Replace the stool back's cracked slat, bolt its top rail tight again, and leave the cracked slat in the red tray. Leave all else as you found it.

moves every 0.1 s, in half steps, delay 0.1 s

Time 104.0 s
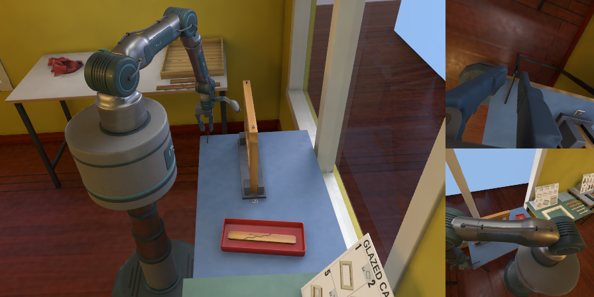C539 R467775621500600500600500502025e452622589

R490544497501506498500
R491534498
R494518498
R496504499
hold
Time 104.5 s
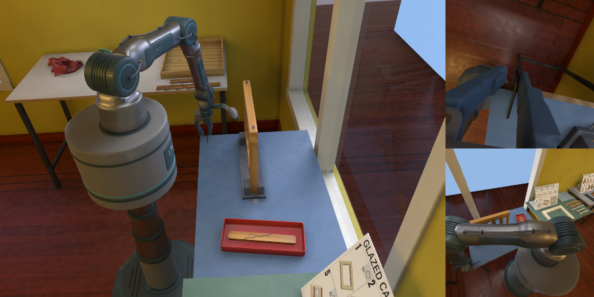C539 R465785620500600500600500498025e451631589

R497496498
R498496496500500500475
hold
hold
hold
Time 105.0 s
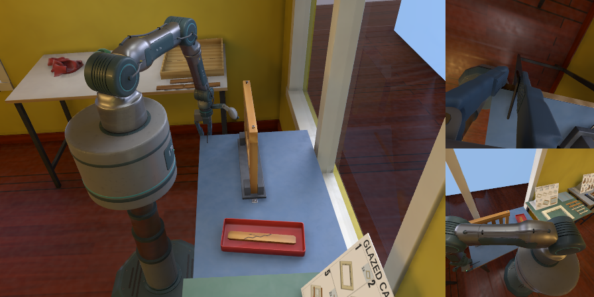C539 R464785620500600500600500498015e451631590

hold
hold
hold
hold
R501464498500498500500
R506430499500494500500
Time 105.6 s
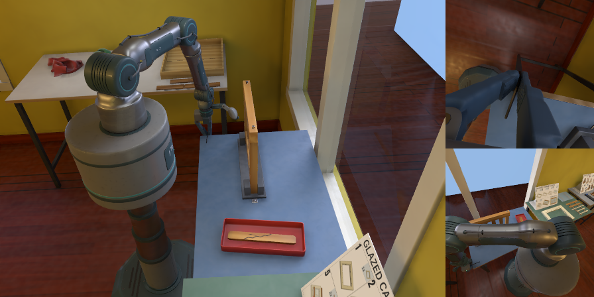C539 R464785620500600500600500498004e451631590

R527406498499482502500
R551400496497468500500
R565398497497458500500
R571400496497456500500
R571400496500454500500
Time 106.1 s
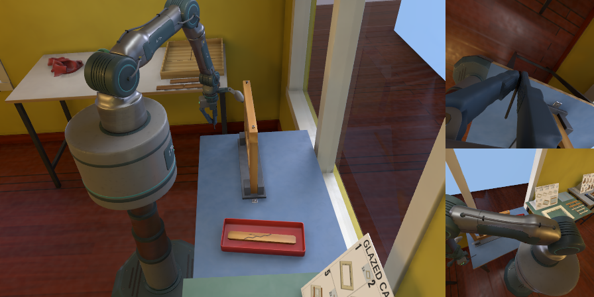C539 R474762620500600500598500520004e456610585

R571402496500452500500
R571402496501452498500
R570402498501454498500
R571402496501452496500
R571402496501452496500
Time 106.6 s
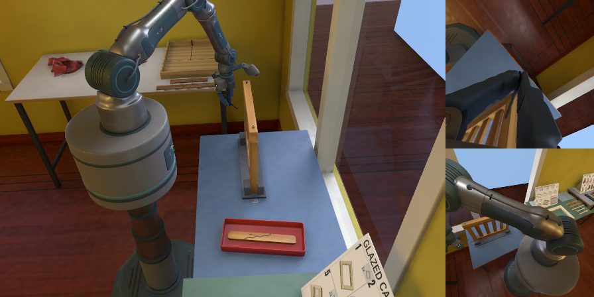C539 R494736620499600501579500561004e463592575

R571400496501452496500
R570402494504452495500
R564404479501452496500
R559404462500452497500
R550406445497452500500
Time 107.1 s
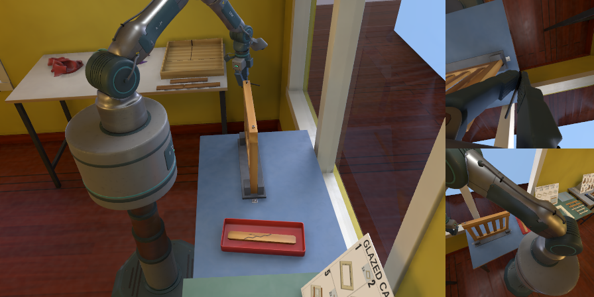C539 R513710619502600503544496590004e467578565

R542416429494454501500
R540450422493456502500
R538492428495460504500
R530544455496476502500
R518578483497492500500
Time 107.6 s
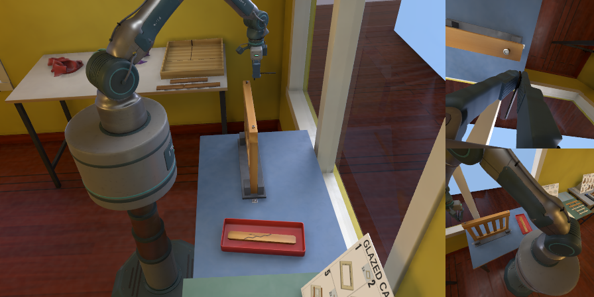C539 R526694601500600501502499600004e471569552

R507578498
R503558500
R500528497
R498506496
hold
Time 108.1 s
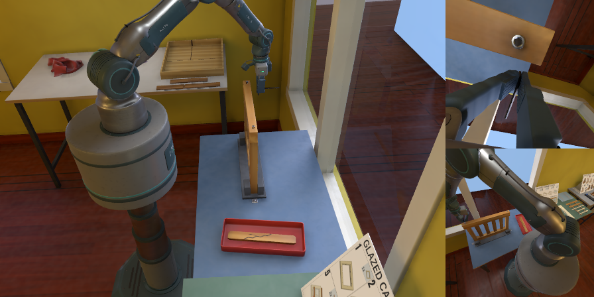C539 R529711600499600499498501600004e477580555

hold
R498468499501498498500
R498434499502494497500
R497406498504490495500
R495394496505490494500
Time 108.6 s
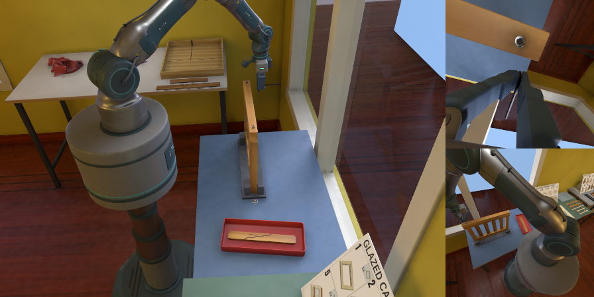C539 R530705600501600501496499600004e475575554

R486392495504488495500
R472402491501486498500
R449436484498484503500
R435474480494486508500
R448508483494490508500
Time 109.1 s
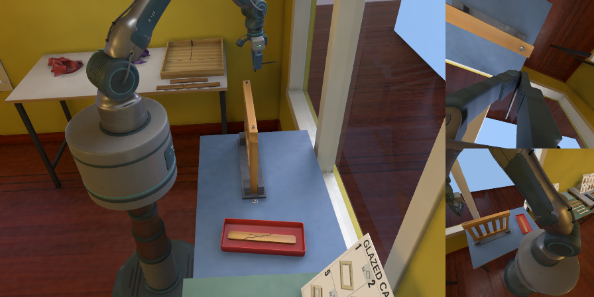C539 R524680598504600503484497599004e464557546

R470524490495496506500
R486520495498498503500
hold
hold
hold
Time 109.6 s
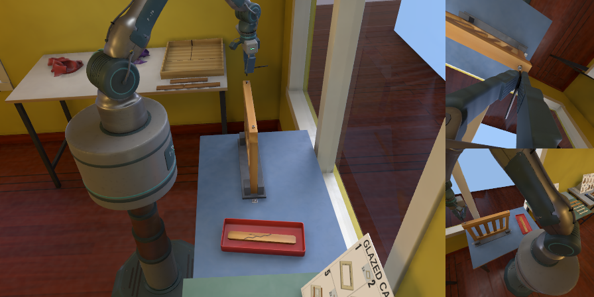C539 R516684596499600500479500598004e463556547

hold
hold
R497508498500498500500
R495518496502494501500
R495522496
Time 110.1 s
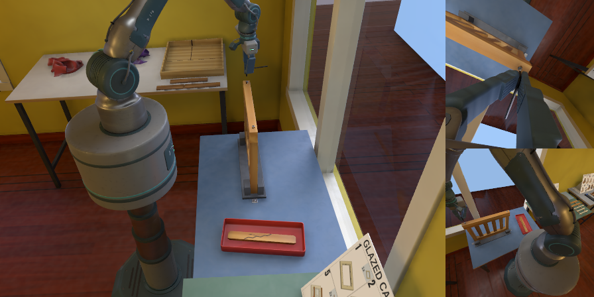C539 R516685596499600500478500598004e463557547

R498520496
R500514497500500500500
R498508499
R500504500
R501502498
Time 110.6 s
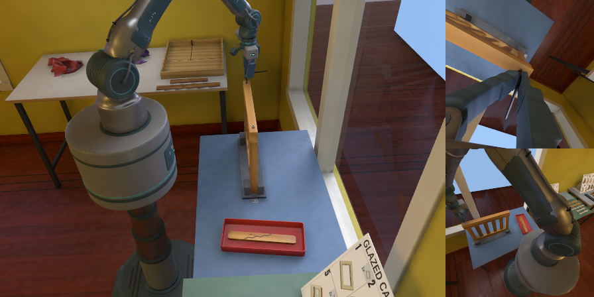C539 R516690596498600500476499597004e465559548

R500502497
hold
R497502498
hold
R500504497
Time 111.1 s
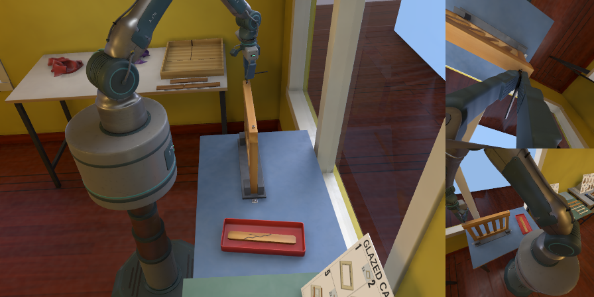C539 R516691596499600501476499597004e465560549

R500502497
hold
hold
R498502496500522500500
R499502494500546500500
R499502492500572500500
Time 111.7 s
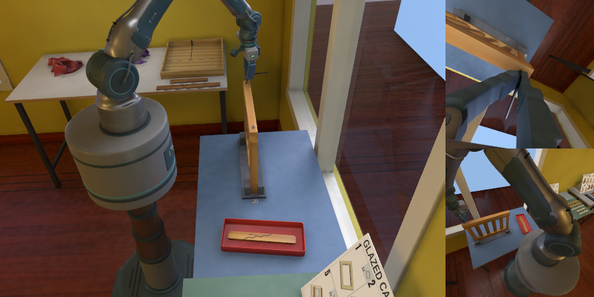C539 R516691596498600500483499598004e466561549

R499500492501592498500
R497500490501602498500
R496500492500604500500
R495500491500604500500
R493500492500602500500
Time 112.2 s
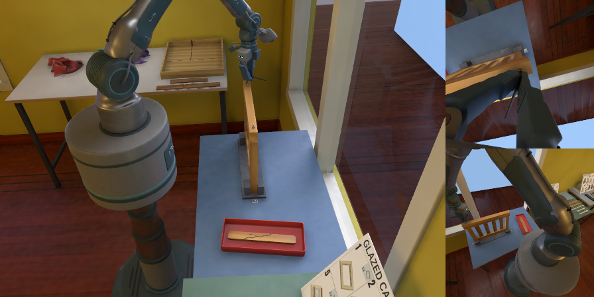C539 R516691594499600502561499579004e466560548

R492500494500602500500
R491500495500596500540
R494500498500560500540
R496500499500522500540
R498500499500504500540
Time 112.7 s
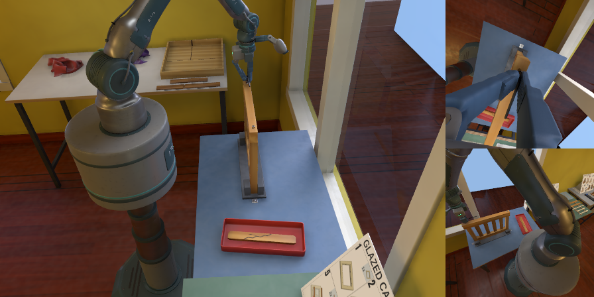C539 R515691593500600502600499508005e465558547

R497498498498500499540
R498496496500500500540
R497496498500500500540
R498496499500500500524
hold
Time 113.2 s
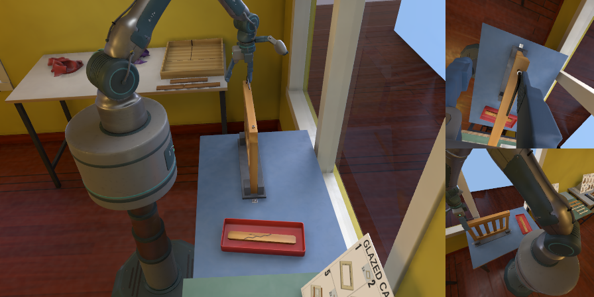C539 R515692593500600501600500506087e465558547

hold
R499496494
R507496478500504500500
R513498460497506500500
R511504446
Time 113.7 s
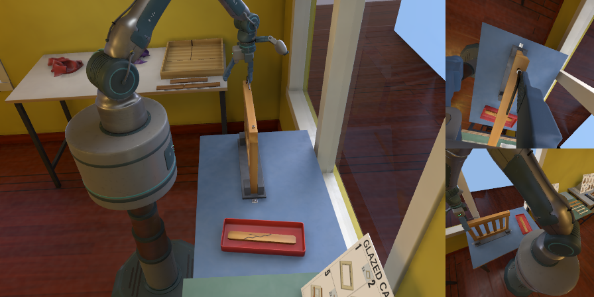C539 R516691591500600501600500505090e465558547

R503508444
R489504459
R471500478
R452498493500490500500
R437498507500480500500
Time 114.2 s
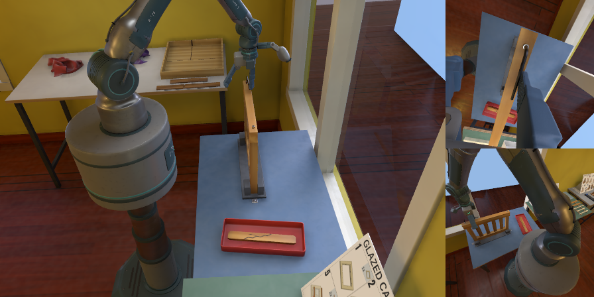C539 R515693580500600500600500504090e466556542

R430496529500472500500
R430496552500466500500
R452498572500464500500
R481498584500464500500
R517498583499464502500
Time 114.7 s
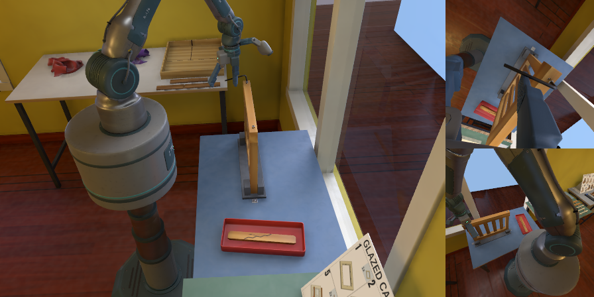C539 R499693591501600500595499530090e457553548

R546496575502466501500
R569496551502466501500
R586496523503466500500
R590496488501464498500
R583496458501464498500
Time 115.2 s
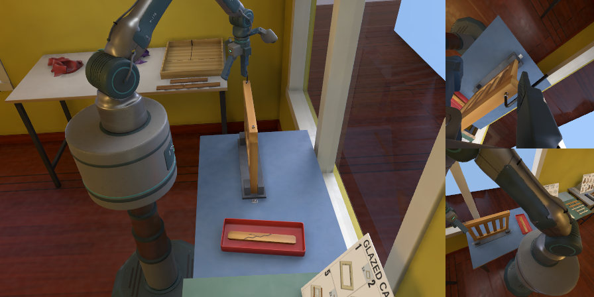C539 R513693608499600499580501560090e464565556

R562496432501466498500
R537496415501466498500
R503496407501466498500
R475496411501466498500
R445498427498466499500
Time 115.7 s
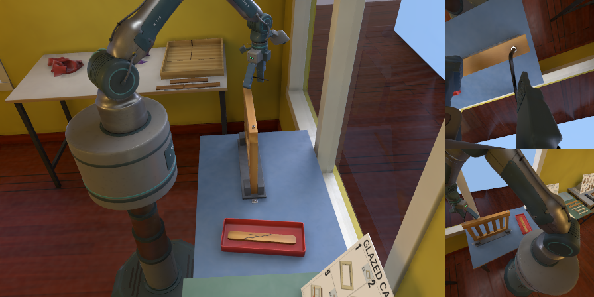C539 R527693590499600500556500583090e471564546

R423498449498464499500
R411498482498464499500
R410498512499466502500
R423498544499466502500
R443498567499466502500
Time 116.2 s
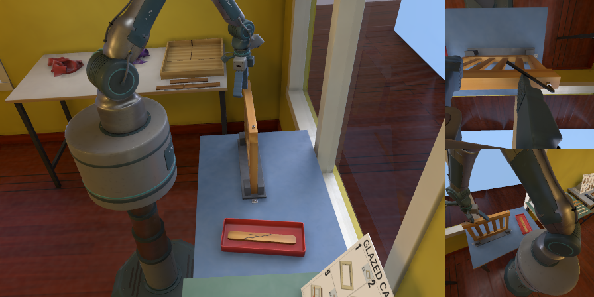C539 R508693581501600500525499597090e462553543

R473498585499464502500
R503498588499464502500
R536496578502466501500
R555496563502468501500
R540496533502480501500
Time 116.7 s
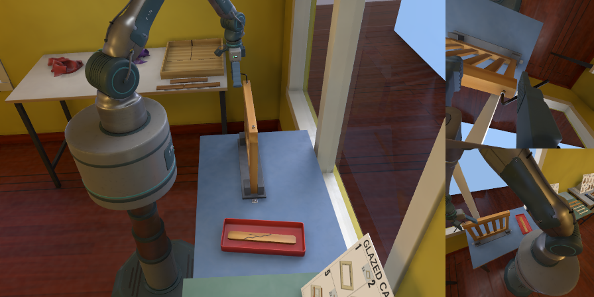C539 R504693602500600499492501600090e459559554

R513498510
hold
hold
hold
hold
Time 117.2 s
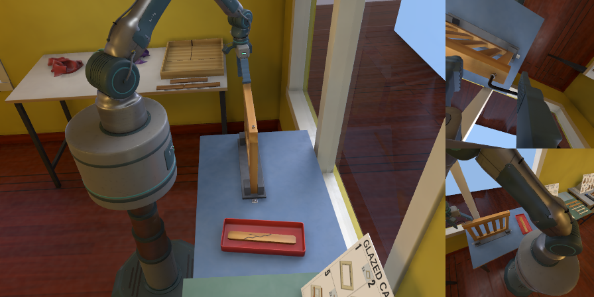C539 R509693607499600500483500598090e462563556

R540496498501486498500
R579496492501470498500
R590498471500464500500
R574498446500464500500
R547494423500464500500
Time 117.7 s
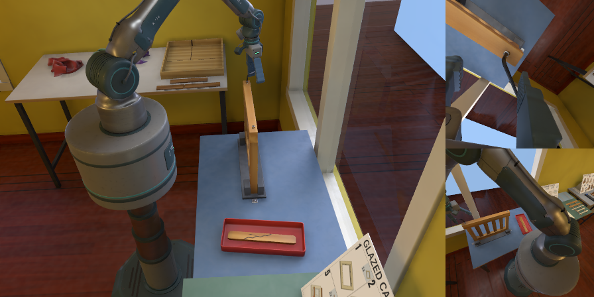C539 R523693605500600500465500594090e469568554

R517496409500466497500
R484496409500466497500
R455496420498466499500
R430496444498466499500
R414498471497464500500
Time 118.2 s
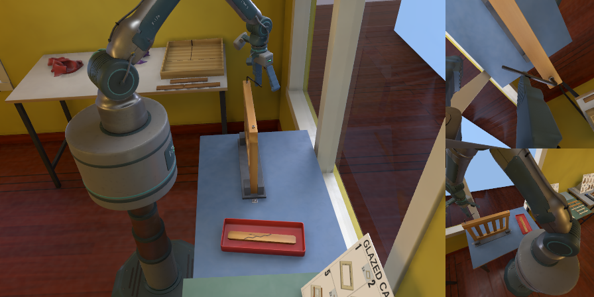C539 R525693583500600500436500577090e470560543

R410498506499464502500
R415498535499466502500
R435498561499466502500
R459498580499466502500
R492498590500466500500
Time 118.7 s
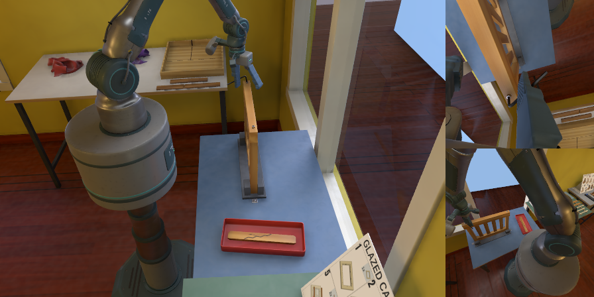C539 R504693587501600500414501552090e460554546

R523496588502464501500
R552496570502464501500
R573498549500466500500
R586496516500466500500
R588496487501466498500
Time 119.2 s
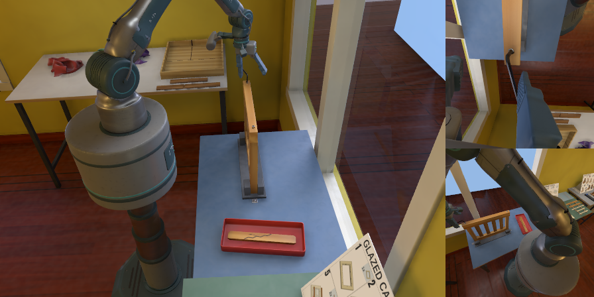C539 R512693608500600499402500520090e463565556

R575496454501464498500
R556496430501464498500
R526496414501466498500
R497496409501466498500
R462498418498466499500
